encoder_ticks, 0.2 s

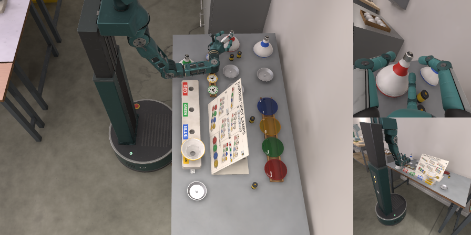R joints -13 16 73 88 -78 2, 550 312 114, 63 77 -5, 78 -63 -1, 55, tips 0 -50 152, 22 13 154, -27 16 152. Torso joints 646. Base. Camera 349 -1113 1741, -5 47 -88, 100 5 -3
1899,2232,2882,3049,1163,2072,55,0,-50,152,22,13,154,-27,16,152,646,0,0,2048

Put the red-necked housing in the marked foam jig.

1880,2279,2785,3058,1185,2015,49,0,-50,152,16,9,153,-27,16,152,646,0,0,2048
